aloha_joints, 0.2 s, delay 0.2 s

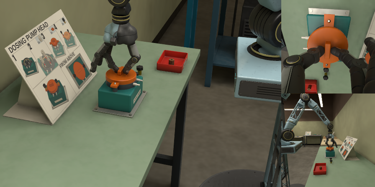R joints -32 23 -23 122 15 38 5, 580 119 142, -1 0 -100, 100 -10 -1, 12, tips 0 -20 175, 30 94 176, 0 16 178, -30 94 176. Torso joints 497. Camera 248 1566 856, 15 -86 -48, -98 -19 3
[-0.564, 0.410, -0.399, 2.123, 0.257, 0.660, 0.085, 0.08, 0.000, -0.020, 0.175, 0.030, 0.094, 0.176, 0.000, 0.016, 0.178, -0.030, 0.094, 0.176, 0.497]

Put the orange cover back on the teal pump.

[-0.591, 0.390, -0.432, 2.116, 0.255, 0.690, 0.084, 0.18, 0.000, -0.027, 0.176, 0.030, 0.113, 0.166, 0.000, 0.023, 0.178, -0.030, 0.116, 0.164, 0.497]
